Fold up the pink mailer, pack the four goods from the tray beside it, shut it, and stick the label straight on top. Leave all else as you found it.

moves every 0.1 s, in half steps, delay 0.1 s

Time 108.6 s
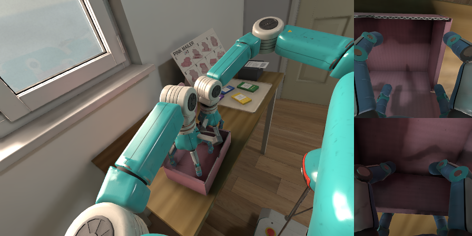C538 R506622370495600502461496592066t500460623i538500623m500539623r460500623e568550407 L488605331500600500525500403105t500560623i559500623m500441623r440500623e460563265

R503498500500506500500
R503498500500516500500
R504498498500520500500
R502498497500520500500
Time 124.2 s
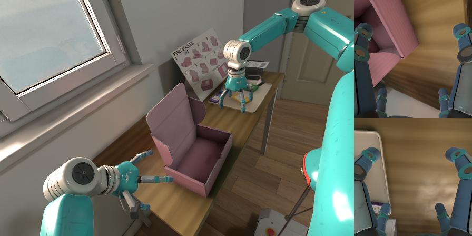C538 R541607399499600500401499485112t500437623i563500623m500562623r437500623e606543423 L455603314537582543481552417126t500572623i573500623m500427623r427500623e457579224

R562508610500514500500 L465504512508560537500
R562508610500512500500 L467508518508560537500
R558506608501512498500e558504495 L469512527507562535500e497490552
R558508608501512498500e546502494 L472522549510562531500e500494566
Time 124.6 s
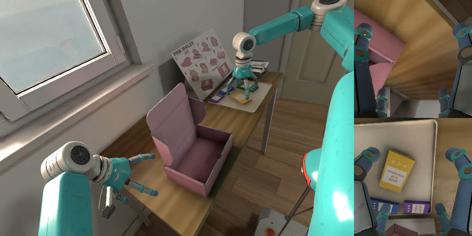C538 R555610427499600500400499497112t500437623i563500623m500562623r437500623e628546424 L446605319531590530428543445126t500572623i573500623m500427623r427500623e456577238

R557508607500512500500e539506493 L477530570512558528500e506502578
R555508598500512500500 L495538587511548523500
R547504585502510501500 L510540596511536515500
R535502564502508501500 L523538588509522509500
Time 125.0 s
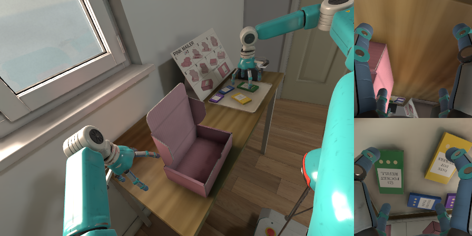C538 R566612446499600500400499504112t500437623i563500623m500562623r437500623e634547423 L443613334527593527409533476126t500572623i573500623m500427623r427500623e457577252

R525502545501506498500 L535532574504510505500
R514500522 L540528561502504501500
L540524551
L536514526
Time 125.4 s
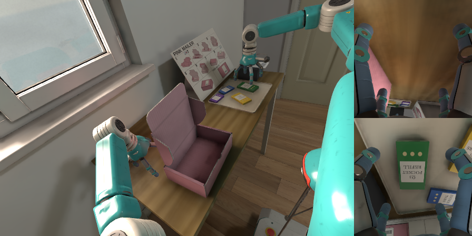C538 R570613455500600500400500508112t500437623i563500623m500562623r437500623e635548423 L451620350527593527406531485126t500572623i573500623m500427623r427500623e462580267

L532502500
L517498493
hold
hold
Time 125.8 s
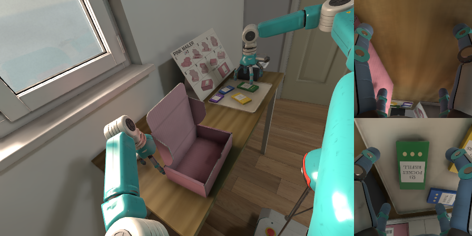C538 R570613455500600500400500508112t500437623i563500623m500562623r437500623e635548423 L456622352526592527406531485126t500572623i573500623m500427623r427500623e462583268

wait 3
R501496498 L502496497
R502494497 L505494496
hold
hold
